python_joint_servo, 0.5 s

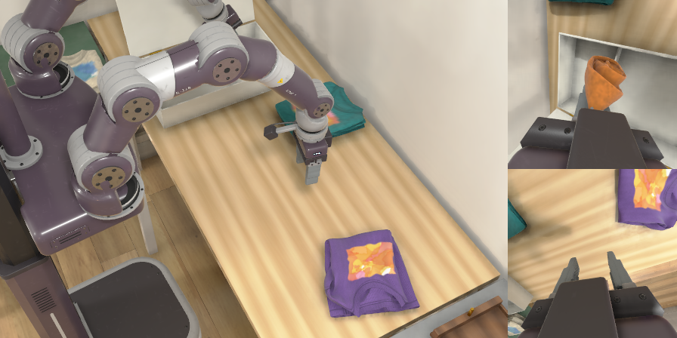R joints 8 29 39 72 0 40 8, 494 -254 189, 0 0 -100, -28 -96 0, 55. L joints 11 47 32 67 -145 -15 42, 607 264 135, 41 -7 -91, -91 6 -41, 11. Torso joints 789. Base. Camera -82 -970 1313, 33 54 -78, 85 -52 0
right.servo_j([0.148, 0.503, 0.684, 1.255, -0.005, 0.701, 0.136])
right.gripper.move(0.055)
left.servo_j([0.196, 0.812, 0.550, 1.164, -2.529, -0.254, 0.735])
left.gripper.move(0.011)
torso.move(0.789)
base.move(0.000, 0.000, 0.000)

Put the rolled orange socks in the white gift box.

right.servo_j([0.148, 0.478, 0.699, 1.243, -0.005, 0.723, 0.136])
left.servo_j([0.184, 0.897, 0.459, 1.132, -2.615, -0.282, 0.836])
left.gripper.move(0.006)
torso.move(0.781)
